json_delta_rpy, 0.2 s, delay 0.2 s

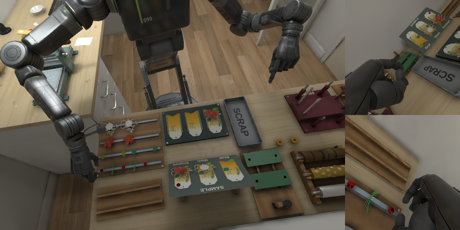R 514 -413 34, 2 0 -100, 99 -15 2, 11, tips 18 29 106, 18 65 108, 6 43 74, -10 40 66, -21 39 60. L 391 383 163, 23 -16 -96, -80 54 -28, 0, tips 33 -78 94, 29 -110 122, 6 -40 64, -10 -38 59, -22 -38 55. Base. Camera 786 -104 747, -50 6 -86, 28 96 -9

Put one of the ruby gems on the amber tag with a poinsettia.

{"right": {"position": {"x": 2.0, "y": 7.6, "z": -16.7}, "rotation": {"roll": 0.0, "pitch": 0.0, "yaw": -0.5}}}
